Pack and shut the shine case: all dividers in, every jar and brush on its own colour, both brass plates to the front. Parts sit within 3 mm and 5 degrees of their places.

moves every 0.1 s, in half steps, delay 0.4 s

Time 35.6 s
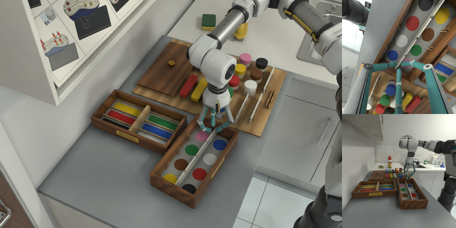C548 R533747456502600507414499550015t500486699i512507699m488507699e583656521

R589520611496494501500
R570516588
R550512562
R528506534500498500500
hold
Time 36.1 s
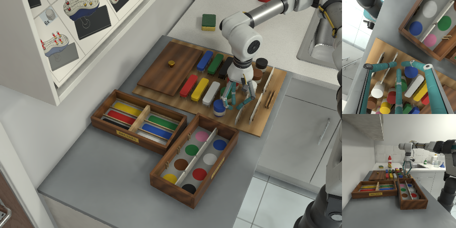C548 R554750484500600502411499545015t500486699i512507699m488507699e626667532

hold
hold
hold
R502514496
R502528496
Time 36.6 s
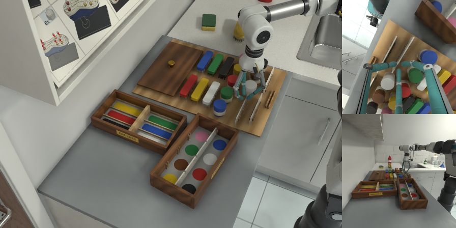C548 R564752496500600500410500543015t500486699i512507699m488507699e646673530

R502538496
R502538496
R503526498
hold
hold
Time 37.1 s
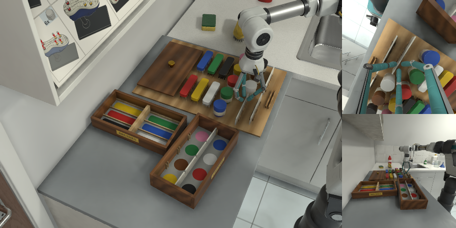C548 R565755497500600500410500543015t500486699i512507699m488507699e646674530

R501498497t500503500i498499500m502499500
Rt500505500i497498500m504498500
Rt500505500i497498500
Rt500505500i497498500m504498500
Rt500500499i496498500m500499500
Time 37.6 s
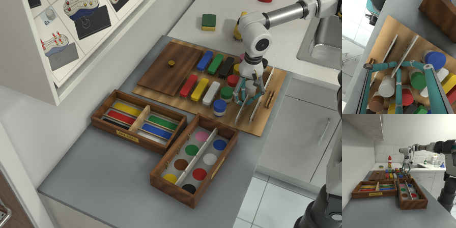C548 R565760497500600500410500543015t500486699i512507699m488507699e646674531

Ri496497500m499500500
Ri496497500
Rt500499500i496497500
Rt500502500i497497499m503498499
Rt500508497i490493495m511493495
